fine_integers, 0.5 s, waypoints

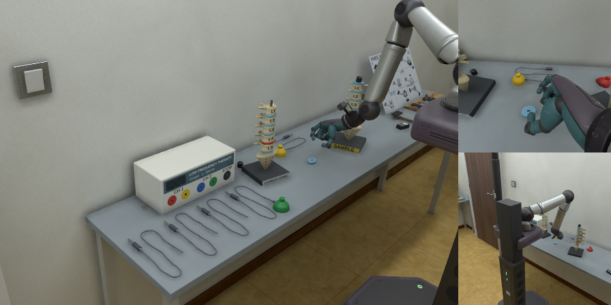R 523 35 77, 16 50 -85, 95 -31 0, 30, tips 16 16 107, 16 78 108, 6 44 74, -10 41 66, -21 39 60. Base. Camera -308 1357 817, 62 -63 -46, -70 -72 4
52348,3538,7702,-22231,-16192,-6283,2956,1592,1614,10720,1624,7763,10792,648,4378,7390,-971,4068,6632,-2081,3899,5957,0,0,0

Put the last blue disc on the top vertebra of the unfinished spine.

52535,2570,3363,-21332,-17104,-5994,2993,1595,1592,10726,1621,7767,10787,649,4338,7354,-978,4087,6633,-2091,3956,5879,-4,-9,0
